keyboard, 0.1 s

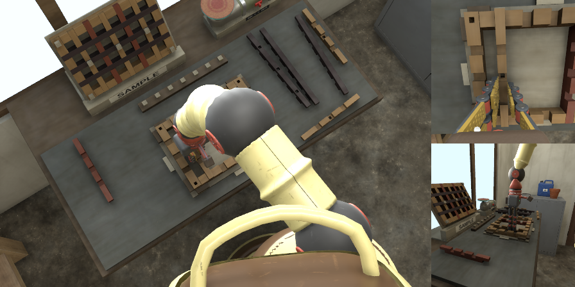R -74 1419 381, -1 100 0, 84 1 54, 15. Camera 1479, -1 96 28, 100 1 0

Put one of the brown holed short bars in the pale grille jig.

> f3 x15
